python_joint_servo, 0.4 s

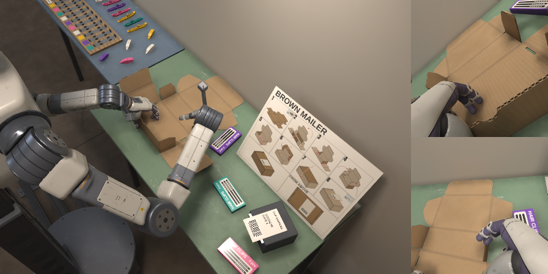R joints 28 31 -27 93 60 -72 56, 558 -125 910, -25 73 -63, 88 -10 -46, 77, tips 15 1 125, 23 92 125, 7 95 125, -10 40 66, -21 39 59. L joints 7 12 -40 107 -7 -75 39, 459 48 796, -1 -2 -100, -100 8 1, 61, tips 15 -10 124, 24 -92 125, 6 -81 124, -10 -42 58, -21 -41 53. Torso joints 761. Base. Camera 59 -784 1927, 38 45 -81, 76 -65 0
right.servo_j([0.480, 0.536, -0.470, 1.623, 1.045, -1.250, 0.970])
right.gripper.move(0.077)
right.move_thumb(0.015, 0.001, 0.125)
right.move_index(0.023, 0.092, 0.125)
right.move_middle(0.007, 0.095, 0.125)
right.move_ring(-0.010, 0.040, 0.066)
right.move_little(-0.021, 0.039, 0.059)
left.servo_j([0.123, 0.214, -0.692, 1.864, -0.128, -1.302, 0.678])
left.gripper.move(0.061)
left.move_thumb(0.015, -0.010, 0.124)
left.move_index(0.024, -0.092, 0.125)
left.move_middle(0.006, -0.081, 0.124)
left.move_ring(-0.010, -0.042, 0.058)
left.move_little(-0.021, -0.041, 0.053)
torso.move(0.761)
base.move(0.000, 0.000, 0.000)

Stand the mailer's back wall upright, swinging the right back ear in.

right.servo_j([0.472, 0.432, -0.425, 1.510, 0.957, -1.146, 1.171])
right.gripper.move(0.057)
right.move_thumb(0.016, 0.017, 0.124)
right.move_index(0.024, 0.084, 0.125)
right.move_middle(0.007, 0.085, 0.125)
right.move_ring(-0.010, 0.040, 0.065)
right.move_little(-0.021, 0.039, 0.058)
left.servo_j([0.136, 0.202, -0.693, 1.797, -0.102, -1.311, 0.667])
left.gripper.move(0.049)
left.move_thumb(0.015, -0.010, 0.125)
left.move_index(0.024, -0.086, 0.125)
left.move_middle(0.006, -0.082, 0.125)
left.move_ring(-0.010, -0.041, 0.062)
left.move_little(-0.021, -0.040, 0.056)
torso.move(0.760)
